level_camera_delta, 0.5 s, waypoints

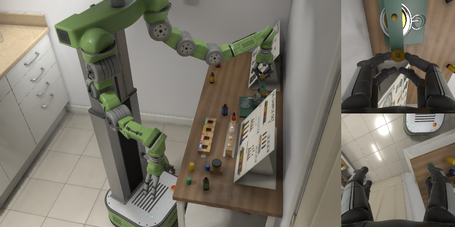R -113 1179 916, 0 100 0, 55 0 83, 126, tips 18 -74 147, 18 74 147, -18 74 147, -18 -74 147. L 455 1174 1648, 0 100 0, -97 0 25, 23, tips 18 19 146, 18 -20 146, -18 -10 143, -18 10 143. Base. Camera 1350, -4 66 75, 100 6 0

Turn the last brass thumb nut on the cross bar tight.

R500500500500500500500i500500500m500500500r500500500 L513499486500626500485t500488496i500516494m500506498r500494498 B500500500
